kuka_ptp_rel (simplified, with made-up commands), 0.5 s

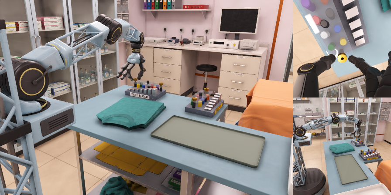R joints 1 70 28 39 -25 77 -138, 974 128 105, -4 3 -100, -90 44 5, 37, tips 0 -31 175, 30 124 157, 0 29 178, -30 124 157. Torso joints 505. Base. Camera -392 -756 537, 81 47 -34, 50 -86 0

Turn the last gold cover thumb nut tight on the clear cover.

PTP_REL {A1 2.02, A2 2.07, A3 10.27, A4 -0.77, A5 -11.36, A6 2.63, A7 -20.99}
GRIP(24.0)
SET_thumb({thumb_x 0.0, thumb_y 5.7, thumb_z -0.1})
SET_middle({middle_x 0.0, middle_y -8.1, middle_z 0.1})
SET_ring({ring_x 0.0, ring_y 0.9, ring_z 0.1})
